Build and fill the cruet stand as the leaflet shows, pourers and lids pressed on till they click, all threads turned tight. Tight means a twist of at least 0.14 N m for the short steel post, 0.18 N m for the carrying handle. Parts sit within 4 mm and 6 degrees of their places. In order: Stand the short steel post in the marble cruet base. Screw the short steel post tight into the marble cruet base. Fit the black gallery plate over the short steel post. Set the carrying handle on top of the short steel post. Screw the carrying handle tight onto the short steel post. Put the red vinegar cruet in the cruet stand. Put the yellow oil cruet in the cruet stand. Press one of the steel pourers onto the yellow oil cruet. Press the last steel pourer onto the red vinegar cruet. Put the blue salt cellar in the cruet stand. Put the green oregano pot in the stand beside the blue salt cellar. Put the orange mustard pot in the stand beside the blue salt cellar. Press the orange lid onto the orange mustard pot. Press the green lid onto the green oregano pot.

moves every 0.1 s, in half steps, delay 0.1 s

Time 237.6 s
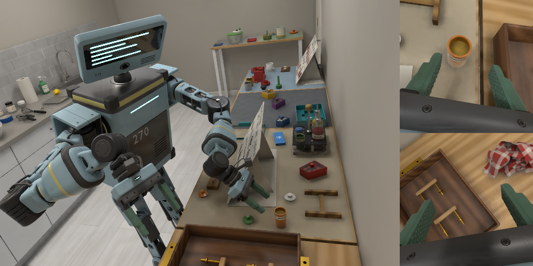C527 R457621387547576455431500428090e362612413 L531680455568567471460500408065e499626545

hold
L500500500
hold
L502500500
L510508500
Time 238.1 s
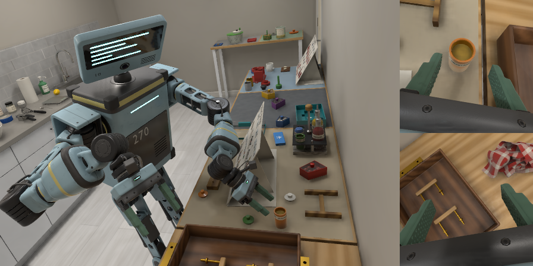C527 R457621387547576455431500428090e362612413 L532682455568567470460500408065e499627546

L520516499
L526522497
L528524493
L526524491
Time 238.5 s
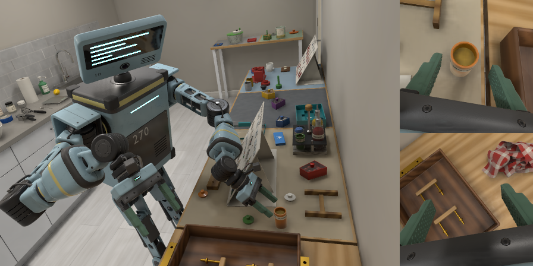C527 R457621387547576455431500428090e362612413 L537685455568567470460500408065e497629545

L522522491
L518518493
L512512495
hold
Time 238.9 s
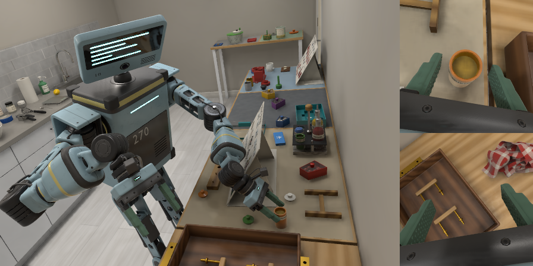C527 R457621387547576455431500428090e362612413 L542689453568567470460500408065e494631542

hold
L500500500
L502500500500500500471
hold
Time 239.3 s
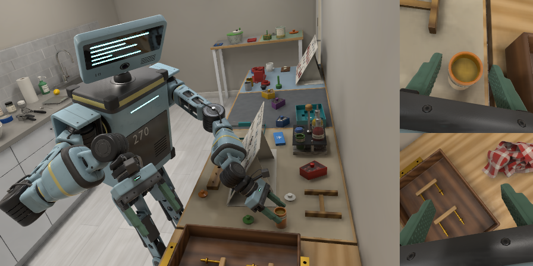C527 R457621387547576455431500428090e362612413 L542690453568567470460500408065e493631542

hold
hold
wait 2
L498500500500500500493
L498500500500500500504
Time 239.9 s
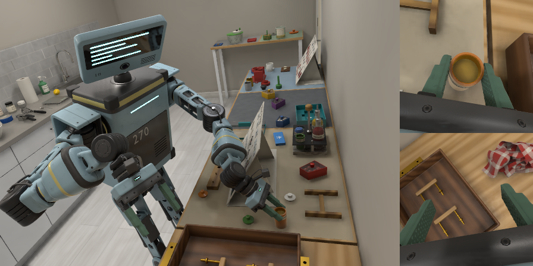C527 R457621387547576455431500428090e362612413 L542690453568567470460500408042e493631542

L500500500
hold
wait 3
L500474500
L500444500
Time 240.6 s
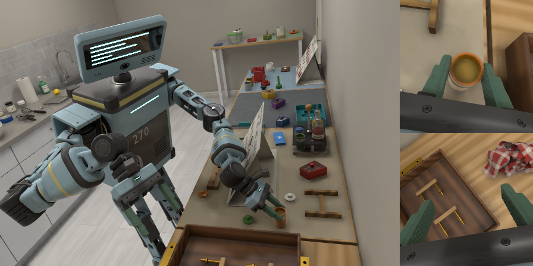C527 R457621387547576455431500428090e362612413 L542690453568567470460500408042e494630542

L496414498
L492402498
L486394495
L484394497
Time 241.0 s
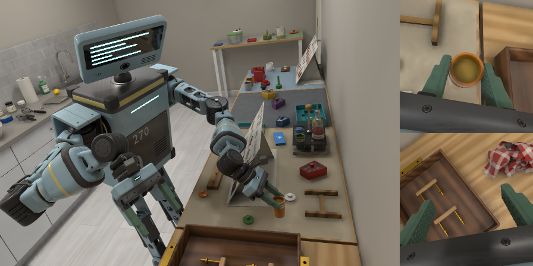C527 R457621387547576455431500428090e362612413 L541671452568567470460500408042e500620544

L480394499
L478394503
L478396509
L477396515
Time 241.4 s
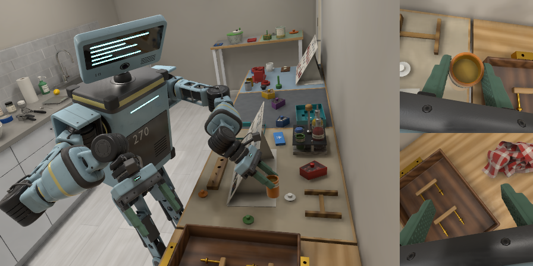C527 R457621387547576455431500428090e362612413 L536648452568567470460499408042e503608546

L483398527e515438521
L488402539502498498500
L495412556
L505424570
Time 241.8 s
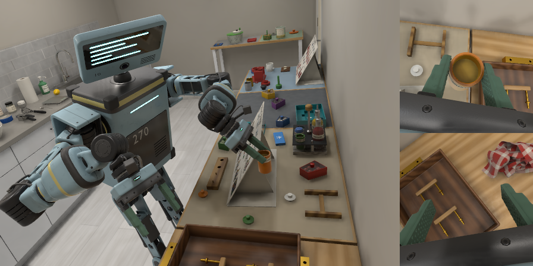C527 R457621387547576455431500428090e362612413 L532626459569567471461500408042e507596552

L516438585
L525452593500498500500
L533470598
L539480600500498502500
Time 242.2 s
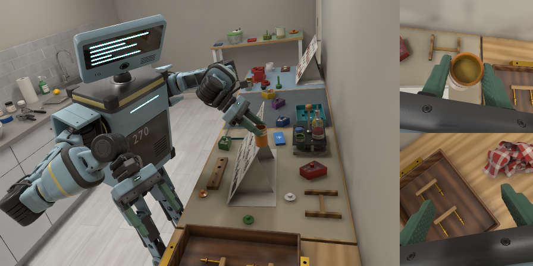C527 R457621387547576455431500428090e362612413 L535614478569566471461500408042e516590570

L541492600500498502500
L545500600500496500500
L547508598
L547510596e515510599
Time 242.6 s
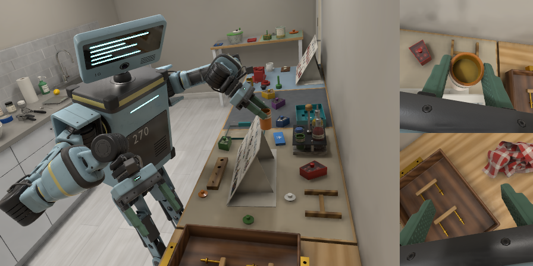C527 R457621387547576455431500428090e362612413 L544613499569567472463500407042e522592591

L547514596e509510601
L549518595500498500500e503516598
L549522595e495522596
L549524593502498500500e489522592
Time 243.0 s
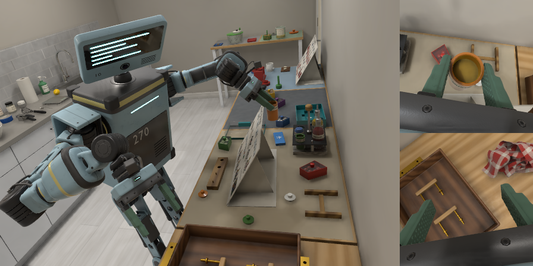C527 R457621387547576455431500428090e362612413 L555616520569567473464500407042e523596612

L552528591e486522589
L552534591500498502500e482524587
L552532589e476522583
L550532589500498500500
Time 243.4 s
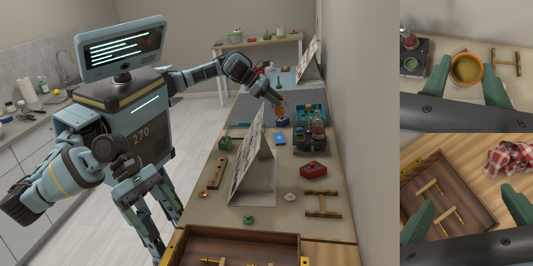C527 R457621387547576455431500428090e362612413 L566622539569567474465500406042e519601631

L550538587
L552544585500498500500
L552544585
L550546583500498500500
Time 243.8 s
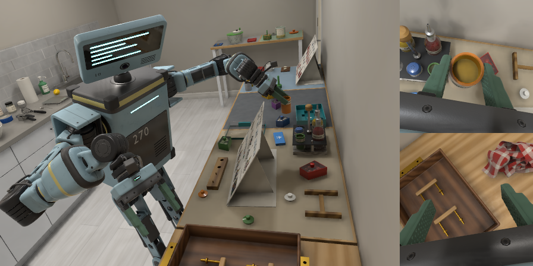C527 R457621387547576455431500428090e362612413 L577631558570567474466500406042e513605645

L550548581
L550552581500498500500
L548558578
L546562574500498500500e479506527
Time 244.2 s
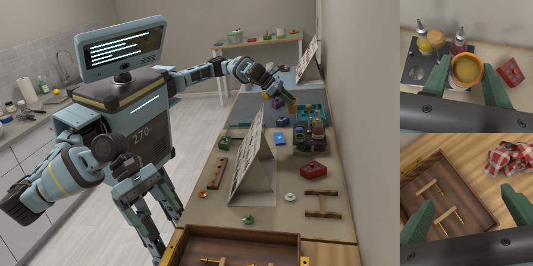C527 R457621387547576455431500428090e362612413 L588642576570567475467500406042e507609654

L545566570e485504517
L543570564
L535578558500498500500
L530582548
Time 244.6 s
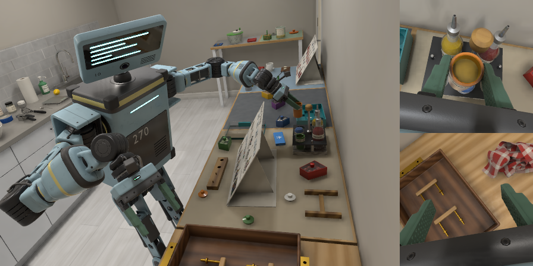C527 R457621387547576455431500428090e362612413 L598657590570567476468500405042e504611656

L520572531
L509558514
L502534504
hold
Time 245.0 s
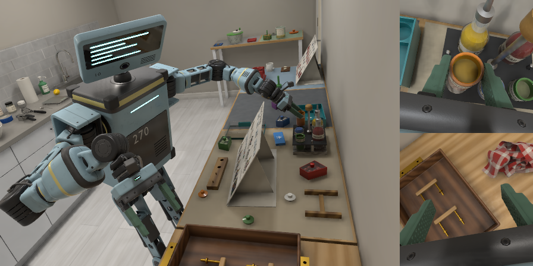C527 R457621387547576455431500428090e362612413 L601671596570567476468500405042e505614655

hold
L500498500
hold
L500502500
L498506502498500500500
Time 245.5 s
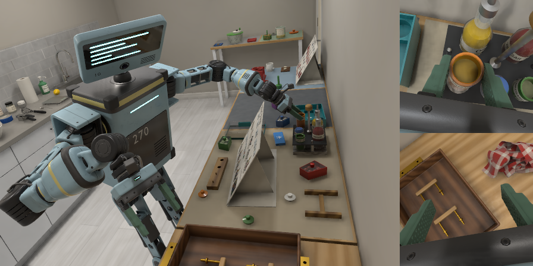C527 R457621387547576455431500428090e362612413 L601672596570567476468500405042e505614655

L498508502
L498508502
L498510502
L498510502
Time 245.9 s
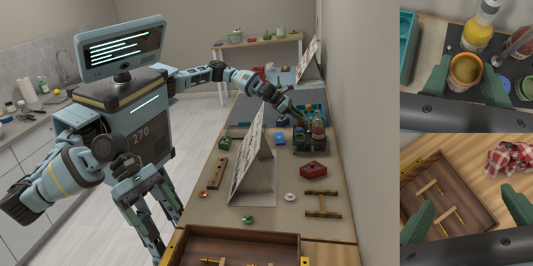C527 R457621387547576455431500428090e362612413 L601674596570567476468499405042e505614655

L500510500
L500510500
L500512500
L500512500
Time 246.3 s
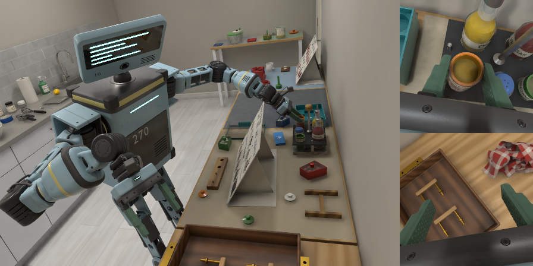C527 R457621387547576455431500428090e362612413 L601676597570567476468499405042e505615655

L500510500
L500510500
L500510500
L498512500
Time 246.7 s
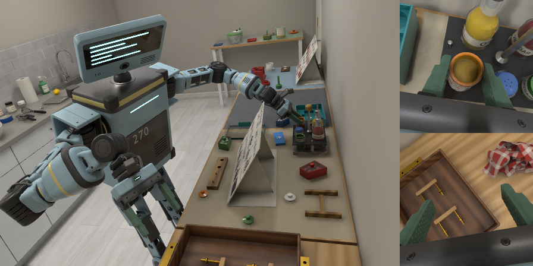C527 R457621387547576455431500428090e362612413 L601679597570567476468499405042e506616654

L500510500
L500510500
L500510500
L500512500
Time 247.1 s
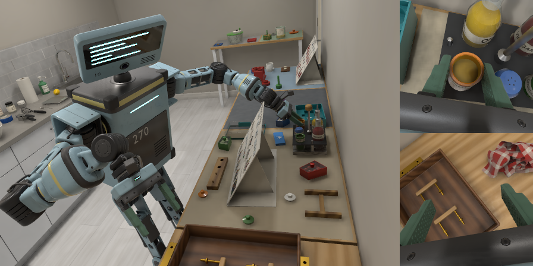C527 R457621387547576455431500428090e362612413 L601681596570567476468499405042e506617654

L500510500
L500510500
L500510500
L500510500
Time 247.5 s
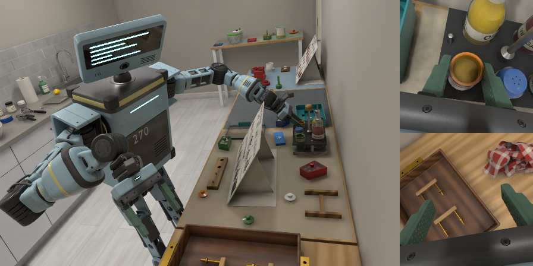C527 R457621387547576455431500428090e362612413 L601683597570567476468499405042e506618653

L500510500
L500512500
L500512500
L500514500
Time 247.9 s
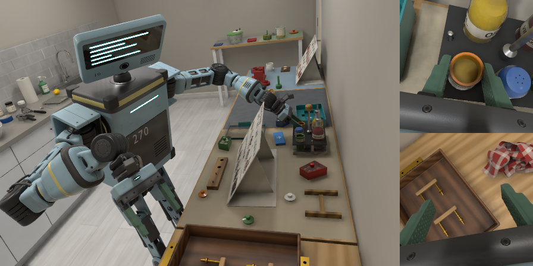C527 R457621387547576455431500428090e362612413 L601685597571566476468499405042e506619653

L500500500
hold
hold
hold
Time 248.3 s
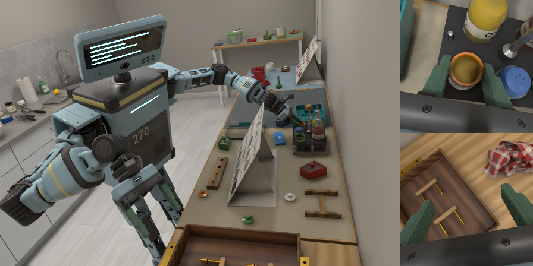C527 R457621387547576455431500428090e362612413 L601685596570567476468499405042e506618653

hold
hold
L500500500500500500510
L500500500500500500507
hold
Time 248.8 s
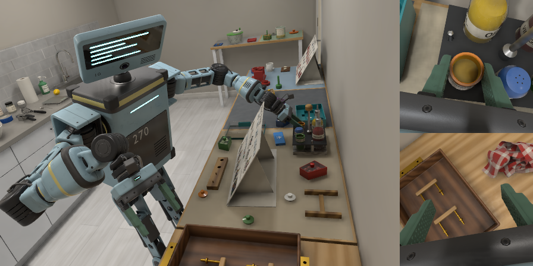C527 R457621387547576455431500428090e362612413 L601685596570567476468499405048e506618653

L500500500
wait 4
L498502500
hold
hold
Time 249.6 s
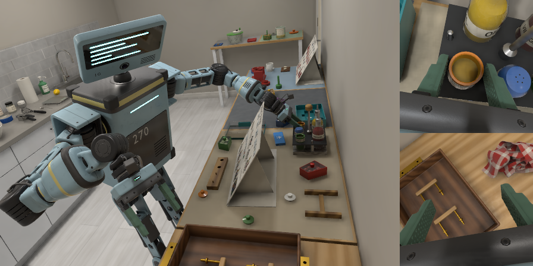C527 R457621387547576455431500428090e362612413 L601685596570567476468499405049e506618653

hold
L486478505
L472454509
L466428504
L464414494500504500496
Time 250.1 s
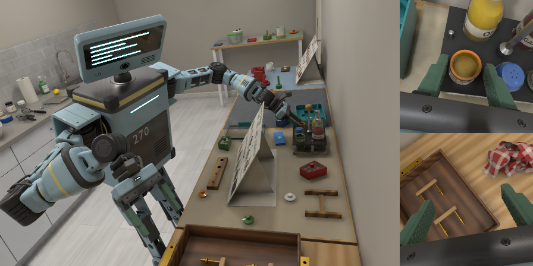C527 R457621387547576455431500428090e362612413 L597678598570567476468500405049e502615658

R500500500 L465404484500512502500
L463404476500522502497
L461406470500528502500
L460408466502530502500
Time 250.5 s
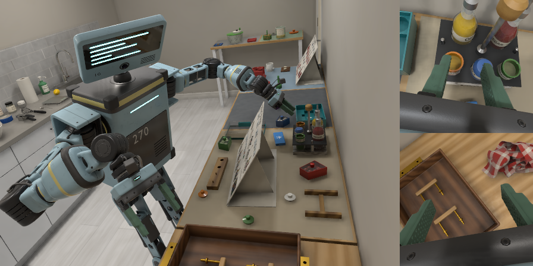C527 R457621387547576455431500428090e362612413 L589658594567567468458499409042e497609664

L456412460502530502500
L450416455502532502500
L442422451502534504500
L437428447500534504500
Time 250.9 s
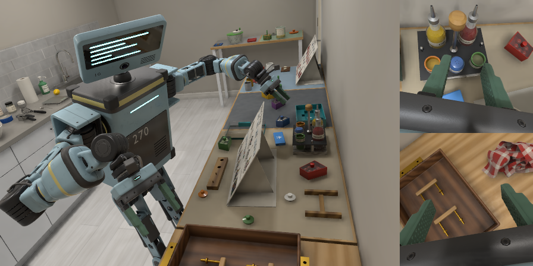C527 R457621387547576455431500428090e362612413 L579639585557569455438500421042e495607666

L429440442500536502500
L423450440502536502500
L417464438502538502500
L415478438502538502500
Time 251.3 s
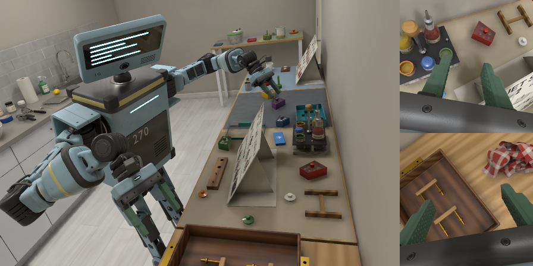C527 R457621387547576455431500428090e362612413 L563627573543570443420500440042e496605665

L413492438502536502500
L411504440502536502500
L409516441502538502500e513496489
L409524443502538502500
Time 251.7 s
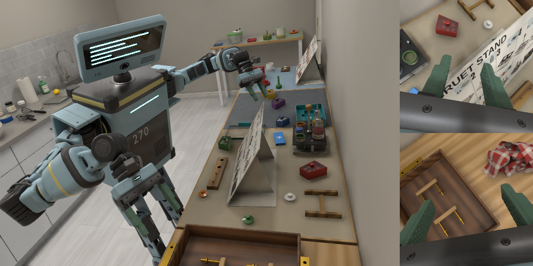C527 R457621387547576455431500428090e362612413 L544626560525572435407500464042e499605662

L411532446502536500500
L412542448504536502500
L414546450504536502500
L416550452502534500500
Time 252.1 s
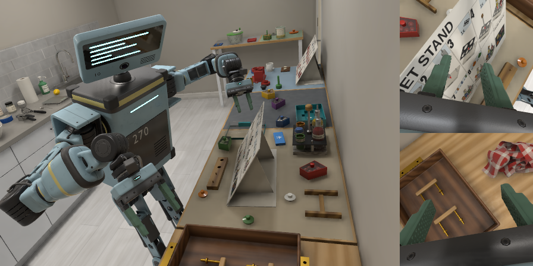C527 R457621387547576455431500428090e362612413 L525634548507574433400500490042e503607658

L420556454502532500500
L422560456502532500500e530514459
L424562456502530500500
L426564458502528500500
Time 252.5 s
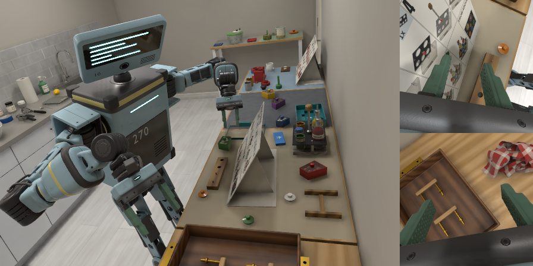C527 R457621387547576455431500428090e362612413 L507646538491575434401501514042e510610649

L426568460502524500500
L430568460502520500500
L434572461502512500500
L438574459
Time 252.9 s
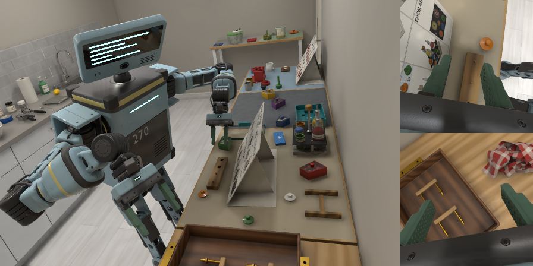C527 R457621387547576455431500428090e362612413 L492661529480576438405500531042e516618637

L440574459e517548437
L442574459
L448574459
L454572462
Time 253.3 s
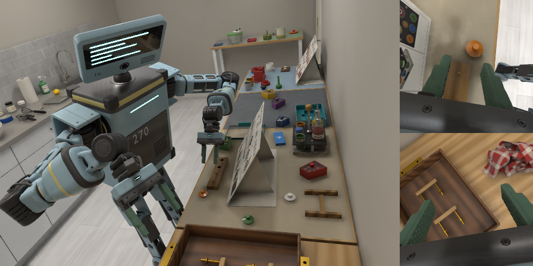C527 R457621387547576455431500428090e362612413 L479677520479576439405500532042e518630623

L466560466
L477544473500500498500
L491524486
hold
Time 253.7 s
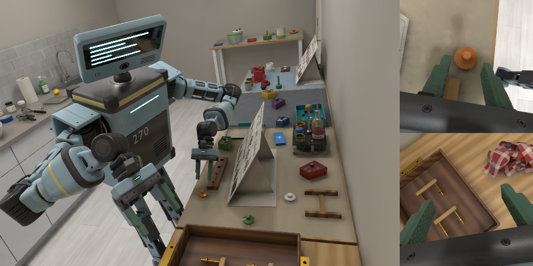C527 R457621387547576455431500428090e362612413 L472689513480577439405500532042e516639616

L500500500
hold
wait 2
L502500500
hold
